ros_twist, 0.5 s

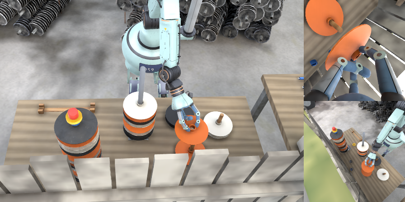R 536 123 206, 70 37 -61, 54 28 79, 34, tips 0 28 102, 22 9 149, -21 9 149. Base. Camera 1224 -177 1335, -59 10 -80, 7 99 7

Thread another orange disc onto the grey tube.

twist: {linear: {x: -0.025, y: -0.068, z: 0.213}, angular: {x: 0.02, y: 0.01, z: 0.10}}
gripper: {position: 0.019}
thumb: {thumb_x: 0.000, thumb_y: 0.000, thumb_z: 0.000}
index: {index_x: 0.000, index_y: 0.000, index_z: 0.000}
middle: {middle_x: 0.000, middle_y: 0.000, middle_z: 0.000}
cmd_vel: {linear: {x: 0.000, y: 0.000}, angular: {z: 0.000}}
